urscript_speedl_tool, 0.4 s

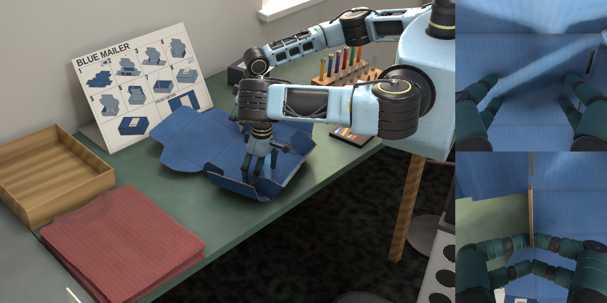R 49 958 1495, -15 99 -1, -48 -9 -87, 0, tips 19 -6 109, 19 7 109, -19 5 107, -19 -5 107. L 92 992 1295, 0 100 0, -50 0 -87, 87, tips 19 52 131, 19 -51 130, -19 -50 131, -19 49 131. Base. Camera 1807, 0 58 82, 100 0 0

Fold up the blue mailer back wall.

speedl(in_tool([0.077, 0.006, -0.043, 0.13, -0.49, -0.01]), a=5) # right
rq_move(255) # right
set_thumb([0.000, 0.000, 0.000]) # right
set_index([0.000, 0.000, 0.000]) # right
set_middle([0.000, 0.000, 0.000]) # right
set_ring([0.000, 0.000, 0.000]) # right
speedl(in_tool([0.000, 0.000, 0.000, 0.00, 0.00, 0.00]), a=5) # left
rq_move(62) # left
set_thumb([0.000, 0.000, 0.000]) # left
set_index([0.000, 0.000, 0.000]) # left
set_middle([0.000, 0.000, 0.000]) # left
set_ring([0.000, 0.000, 0.000]) # left
set_base([0.000, 0.000, 0.000])
